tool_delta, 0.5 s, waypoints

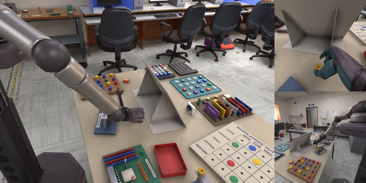R 7 701 782, -15 79 60, 97 0 24, 27, tips 15 18 124, 15 76 125, 6 43 73, -10 41 63, -22 40 57. Camera 749, 2 57 82, 100 -4 0

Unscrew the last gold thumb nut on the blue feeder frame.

R521499483501426499499t500500500i500500500m500500501r500499502l500500502
